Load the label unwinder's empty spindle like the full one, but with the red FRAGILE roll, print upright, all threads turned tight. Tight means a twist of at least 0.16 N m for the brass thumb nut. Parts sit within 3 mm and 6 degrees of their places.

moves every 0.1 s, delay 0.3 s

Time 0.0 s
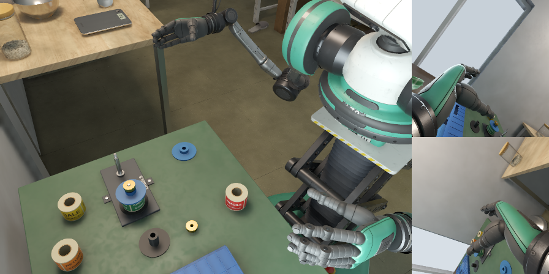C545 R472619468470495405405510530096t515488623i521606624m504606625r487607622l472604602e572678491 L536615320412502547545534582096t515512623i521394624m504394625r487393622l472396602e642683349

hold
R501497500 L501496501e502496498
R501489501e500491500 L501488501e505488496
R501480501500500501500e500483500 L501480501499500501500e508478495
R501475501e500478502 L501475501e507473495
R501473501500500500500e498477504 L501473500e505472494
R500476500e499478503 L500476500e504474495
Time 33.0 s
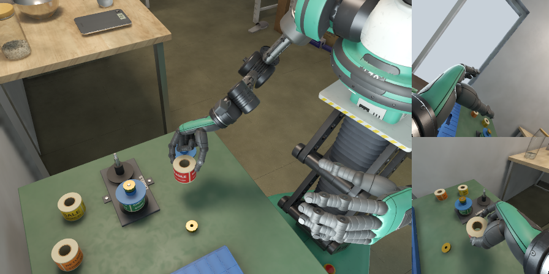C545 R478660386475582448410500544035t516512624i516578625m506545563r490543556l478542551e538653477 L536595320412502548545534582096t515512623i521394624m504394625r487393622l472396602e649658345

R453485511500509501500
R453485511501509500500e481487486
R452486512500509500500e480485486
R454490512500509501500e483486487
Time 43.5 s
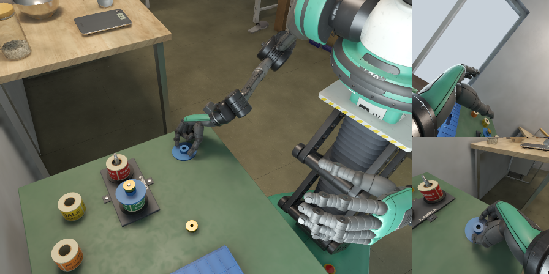C545 R478685421462583459427500568025t515519625i515575625m506543574r490540566l479539559e556651499 L536595320412502548545534582096t515512623i521394624m504394625r487393622l472396602e649658345

R501499501
Rt500505500
Rt500505500i500495500
Rt500505500
Rt500505500i500495500
Rt500505500i500495500
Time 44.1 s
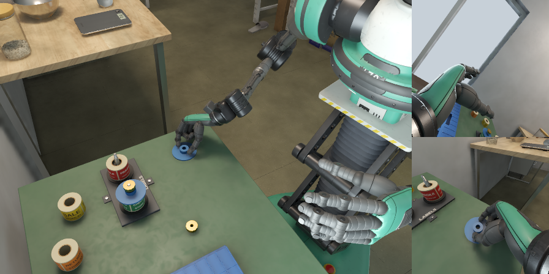C545 R479685422462583459427500568019t515523625i515571625m506543574r490540566l479539559e556651499 L536595320412502548545534582096t515512623i521394624m504394625r487393622l472396602e649658345

Rt500504499i500496499
Rt501513496i502488496m500500498r500501498l500500498
R500499500t502521493i503480493m500500497r500500497
R497492498t502522492i503479492m500500497l501500497
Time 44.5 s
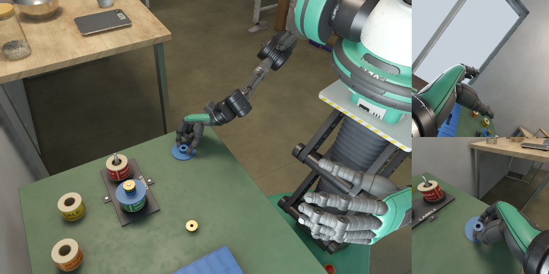C545 R479685422462583459427500568013t515527625i515567626m506543574r490540566l479539559e556651499 L536595320412502548545534582096t515512623i521394624m504394625r487393622l472396602e649658345

R493483496500499500500t502522493i503479493m500500497r500500497
R485476491m500500497r500500497l501501498
R477473487m500500497r500500497l501501498
R470471483i503479493m500500497r500500497l500500498e472501476
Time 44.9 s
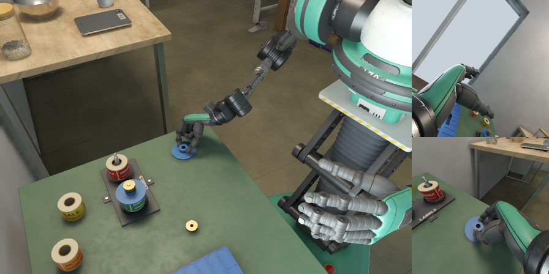C545 R478684421462583459427500568010t516529624i515566625m507543572r490540563l479539557e555651499 L536595320412502548545534582096t515512623i521394624m504394625r487393622l472396602e649658345

R466471481m500500497l500500498e469499473
R464472480t501522493m500500497r500501497l500500498e470497470
R464473479e471496469
R464472479500499501500m500500497l500501498
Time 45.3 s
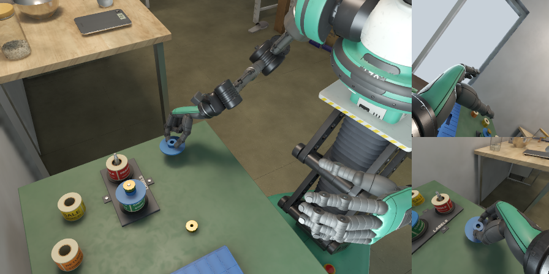C545 R469673416462583459427500568010t516529624i516566625m507543568r490540560l479540554e547652492 L536595320412502548545534582096t515512623i521394624m504394625r487393622l472396602e649658345

R464472479
R463473479m500501498r499501499
R463478480
R469492483
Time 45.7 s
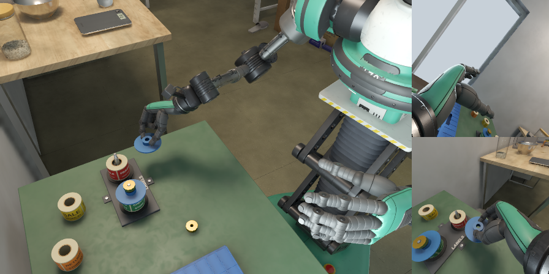C545 R455663409462583459427500568010t515529624i515566625m507543565r491541557l479540552e533650479 L536595320412502548545534582096t515512623i521394624m504394625r487393622l472396602e649658345

R478506487m500501500r500502499l500501499
R489514493
R497515499e501501502
R500511501
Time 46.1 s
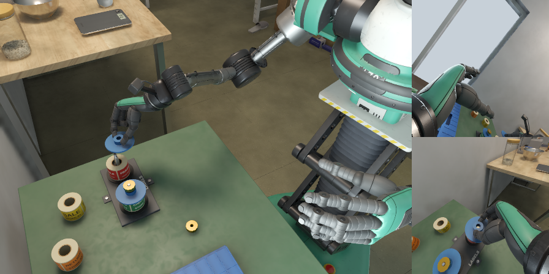C545 R437653400462583459426500568011t515529624i515566625m507544563r490542556l478541551e524645465 L536595320412502547545534582096t515512623i521394624m504394625r487393622l472396602e649658345

R500505501
hold
hold
hold
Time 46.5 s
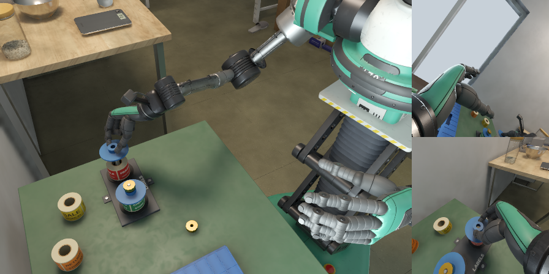C545 R434658398462583459427500568011t515529624i515566625m507545563r490543556l478542550e523645464 L536595320412502548545534582096t515512623i521394624m504394625r487393622l472396602e649658345

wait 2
R501501500
R501503500
R501504500
R500504500
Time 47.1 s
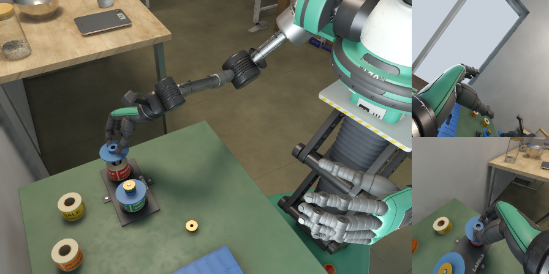C545 R434658398462583459427499568011t515529624i515566625m507545563r490543556l478542550e524645464 L536595320412502548545534582096t515512623i521394624m504394625r487393622l472396602e649658345

R500505500
R500505500
R500505500
R500505500
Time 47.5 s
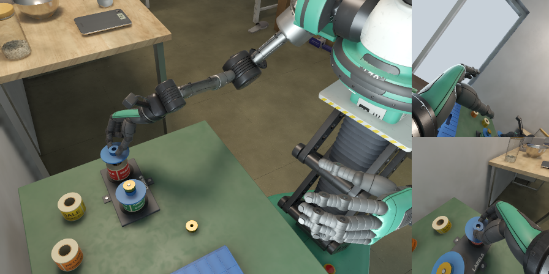C545 R434660398462583459426499568011t515529624i515566625m507545563r490543556l478542550e524645464 L536595320412502548545534582096t515512623i521394624m504394625r487393622l472396602e649658345

R500505500
R500505500
R501505500
R501505500
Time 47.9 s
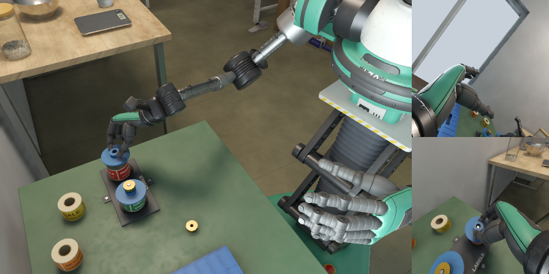C545 R434663398462583459426499568011t515529624i515566625m507545563r490543556l478542550e525646464 L536595320412502548545534582096t515512623i521394624m504394625r487393622l472396602e649658345

R500505500
R500506500
R500499500t500521493i504478493
hold
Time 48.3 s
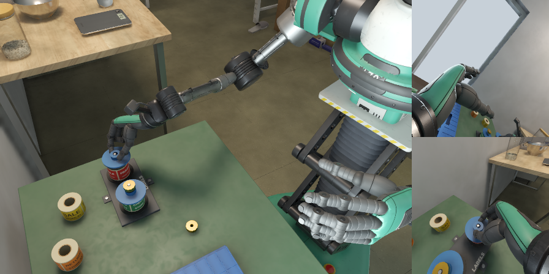C545 R434665398462583459426499568011t515529624i515566625m507545563r490543556l478542550e525646464 L536595320412502548545534582096t515512623i521394624m504394625r487393622l472396602e649658345

hold
hold
hold
hold
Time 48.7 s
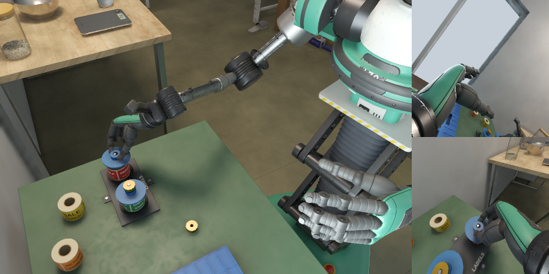C545 R434665398462583459426499568011t514530624i516566625m507545563r490543556l478542550e525647464 L536595320412502548545534582096t515512623i521394624m504394625r487393622l472396602e649658345

Rt503521493
R500498500
R500498500500500499500
hold
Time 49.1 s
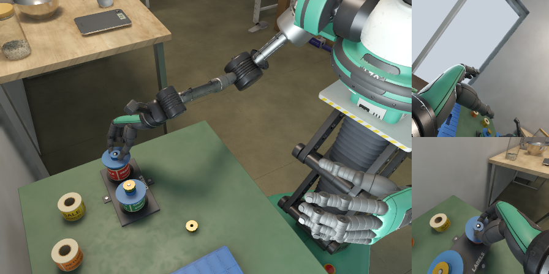C545 R434665398462583459426499568011t513530624i516566625m507545563r490543556l478542550e525647464 L536595320412502548545534582096t515512623i521394624m504394625r487393622l472396602e649658345

R500501500
R500503500t504521493
R500505500
R500505500
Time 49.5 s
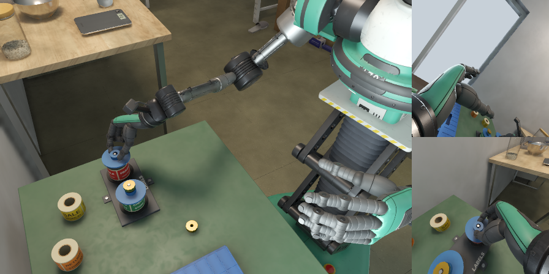C545 R434664398462583459426500568011t514530624i516566625m507545563r490543556l478542550e525646464 L536595320412502548545534582096t515512623i521394624m504394625r487393622l472396602e649658345

R500505500
R500505500
R500505500
R500505500
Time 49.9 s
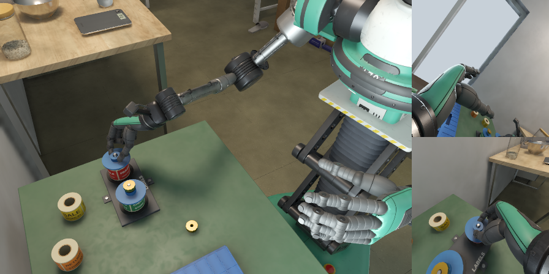C545 R434666398462583459426500568011t515530624i516566625m507545563r490543556l478542550e526647464 L536595320412502548545534582096t515512623i521394624m504394625r487393622l472396602e649658345

R500505500
R501505500
R501505500
R500499500
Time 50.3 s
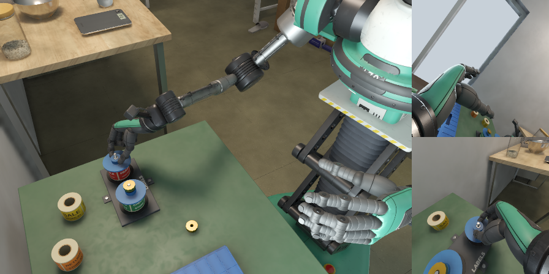C545 R434669398462583459426500568011t515529624i516566625m507545563r490543556l478542550e526647464 L536595320412502548545534582096t515512623i521394624m504394625r487393622l472396602e649658345

hold
hold
hold
hold
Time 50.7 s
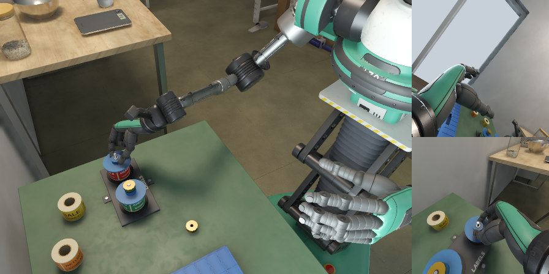C545 R434669398462583459426500568011t516529624i517566625m507545563r490543556l478542550e526647464 L536595320412502548545534582096t515512623i521394624m504394625r487393622l472396602e649658345

hold
Rt502511497i501489497
Rt500501500i500499500
Rt500499500i500501500
Rt500499500i500501500
Rt500498500i500502500
Rt500498500i500502500
Rt500490500i500509500m500499504r500498504l500498503
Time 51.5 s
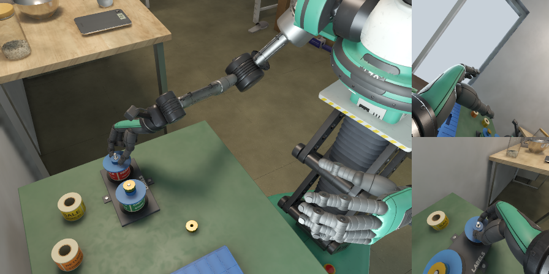C545 R434669398462583459426500568013t516528625i516568626m507545563r490543556l478542550e526647464 L536595320412502548545534582096t515512623i521394624m504394625r487393622l472396602e649658345

Rt499489500i499510500m500499506l500499503
Ri499507500m500500506r500498507l501498506
Rm500500506r500500504l501499503
Rm499500505r500500504l501498503
Rr500500502l501499503
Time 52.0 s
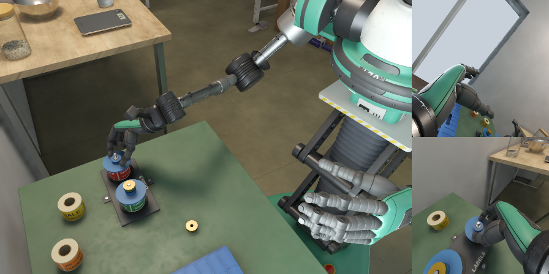C545 R434669398462583459426500568025t515520625i516576626m507544566r490542559l478541553e526647464 L536595320412502548545534582096t515512623i521394624m504394625r487393622l472396602e649658345

Rm500500502r500500502
Rr500500502l500500502
Ri499501499
Rr500499501l500500501
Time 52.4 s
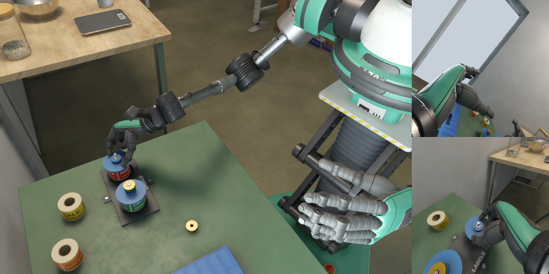C545 R434669398462583459426500568030t515516625i515578626m506544573r490541564l479539558e526647464 L536595320412502548545534582096t515512623i521394624m504394625r487393622l472396602e649658345

hold
hold
R501495500i500500501
R502487501
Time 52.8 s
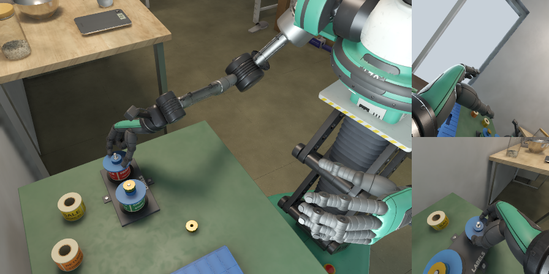C545 R434669398462583459426500568031t515515625i515578625m506544574r490541566l479539559e526647464 L536595320412502548545534582096t515512623i521394624m504394625r487393622l472396602e649658345

R505476501500499500500
R510467500502497500500
R518466493505493499500
R528474482508488497500
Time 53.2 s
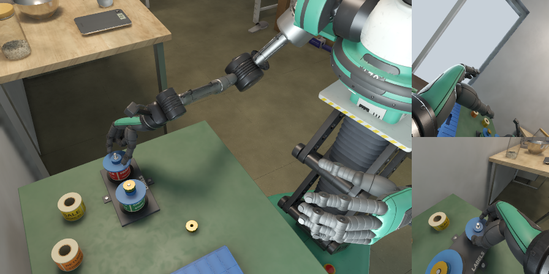C545 R435665398462583459426500568031t515515625i515579626m506544574r490540566l479539560e526647464 L536595320412502548545534582096t515512623i521394624m504394625r487393622l472396602e649658345

R534488473511484496500e494495494
R535501469512482497500
R535510468512481497500
R535513467512481496500
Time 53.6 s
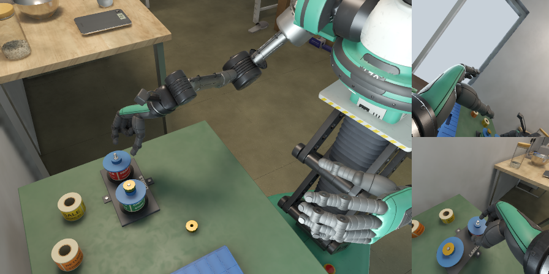C545 R444653393470587462418497557031t515515625i515579626m506544574r490540566l479539560e524645463 L536595320412502548545534582096t515512623i521394624m504394625r487393622l472396602e649658345

R535514467512482496500
R535515466512482496500
R535515467512482496500
R535514467512482496500e501496479
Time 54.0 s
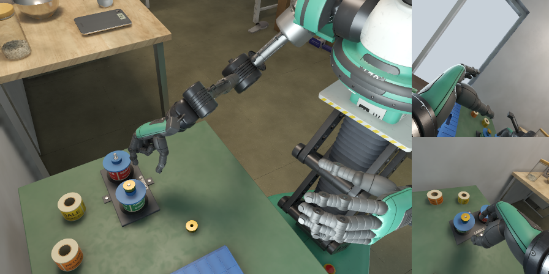C545 R460658380484595473406493532031t515515625i515579626m506544574r490540566l479539560e523645459 L536595320412502548545534582096t515512623i521394624m504394625r487393622l472396602e649658345

R534514469511483497500e501495479
R530512472510485497500
R524510477508488497500
R517507484505491498500
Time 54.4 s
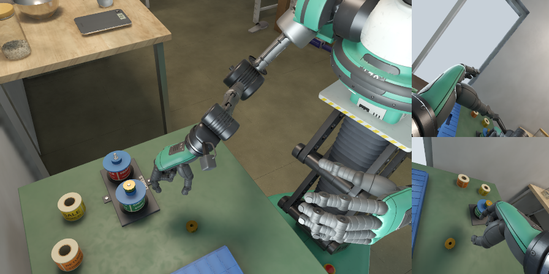C545 R475665365495599489400496505031t515515625i515579626m506544574r490540566l479539560e524644450 L536595320412502548545534582096t515512623i521394624m504394625r487393622l472396602e649658345

R510504491503495499500
R505502496
R502500499500499500500
R500500500
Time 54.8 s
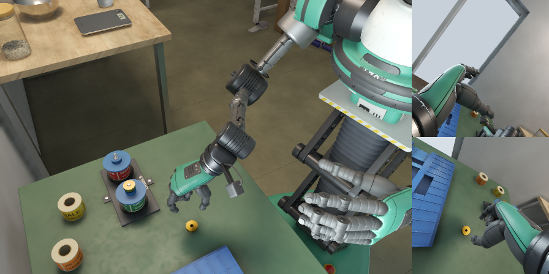C545 R484669357499600499401499490031t515515625i515579626m506544574r490540566l479539560e525643442 L536595320412502548545534582096t515512623i521394624m504394625r487393622l472396602e649658345

hold
hold
hold
hold
Rt500499500i501501500m500500501
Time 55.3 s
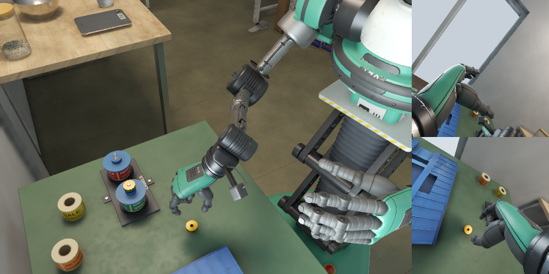C545 R485669356500600500401500487031t515515625i515579626m506544574r490540566l479539560e526643441 L536595320412502548545534582096t515512623i521394624m504394625r487393622l472396602e649658345

Rt500493501i502508501m499500512
Rt500484501i504514501m498513534
Rt500477499i505522499m499543547
Rt501479498i506519498m501558538
Ri505512498m502543517
Rm501524502
Rt500499500i502501500m500511499
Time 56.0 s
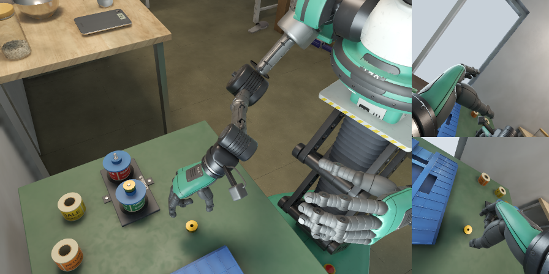C545 R485669356500600500401500488059t515500626i518593627m505556609r490540566l479539560e526643441 L536595320412502548545534582096t515512623i521394624m504394625r487393622l472396602e649658345

hold
Rm500503500
R500500500t500506502i500498501m500498500
R500506499t500512502i500493501m500492500
